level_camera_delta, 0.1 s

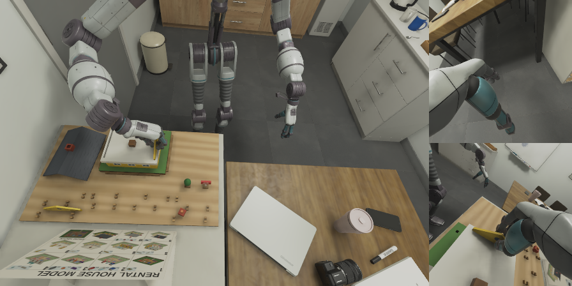R -189 779 452, 8 100 0, 100 -8 1, 6, tips 22 44 153, 34 71 155, 9 70 155. L 512 1040 778, -12 99 12, -23 -15 96, 119, tips 22 14 152, 30 -130 154, 6 -130 154. Base. Camera 1661, 7 85 52, 100 -8 0

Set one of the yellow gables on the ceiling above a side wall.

R501490501500500500510t500496500i499505500m500506500
